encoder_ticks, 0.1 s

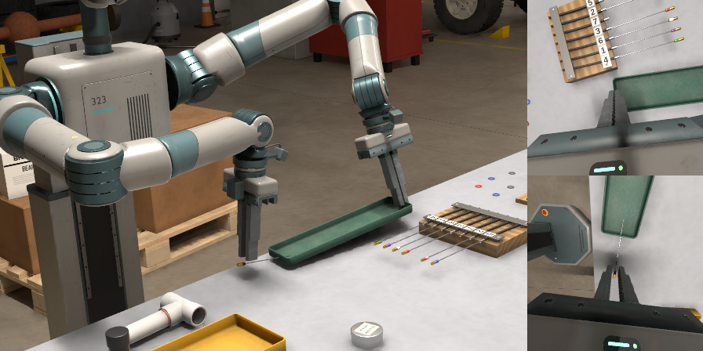R joints 86 10 -88 103 -92 97 9, 512 33 53, -1 -10 -99, 100 -10 0, 15. L joints -40 120 19 119 -99 48 45, 558 453 59, 30 4 -95, -13 -99 -8, 2. Torso joints 664. Camera 1778 -960 747, -73 61 -31, 65 76 -6
3032,2160,1041,3220,998,3156,2147,15,1594,3415,2263,3400,927,2591,2555,2,664

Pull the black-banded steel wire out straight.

3028,2146,1013,3205,986,3141,2145,15,1597,3414,2263,3401,930,2592,2553,0,664
